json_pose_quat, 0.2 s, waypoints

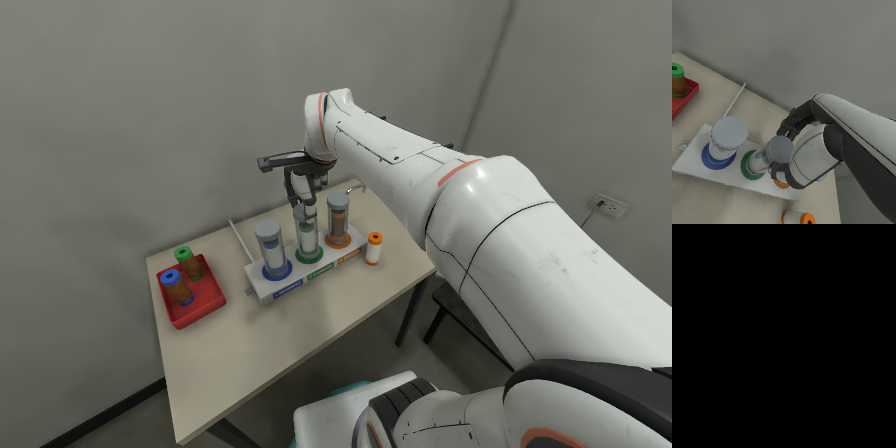R 528 72 207, -1 1 -100, 99 15 -1, 52, tips 21 30 176, 34 102 178, 9 104 178, -14 61 79, -31 59 72. Camera 21 134 609, 72 -21 -67, -28 -96 0
{"arm": {"position": [0.528, 0.072, 0.207], "rotation": [0.006, -0.650, -0.760, 0.000], "gripper": 0.052, "thumb": [0.021, 0.030, 0.176], "index": [0.034, 0.102, 0.178], "middle": [0.009, 0.104, 0.178], "ring": [-0.014, 0.061, 0.079], "little": [-0.031, 0.059, 0.072]}}

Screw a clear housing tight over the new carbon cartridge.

{"arm": {"position": [0.528, 0.072, 0.213], "rotation": [0.004, -0.696, -0.718, 0.004], "gripper": 0.037, "thumb": [0.024, 0.069, 0.165], "index": [0.031, 0.082, 0.174], "middle": [0.008, 0.083, 0.172], "ring": [-0.015, 0.062, 0.079], "little": [-0.030, 0.059, 0.073]}}
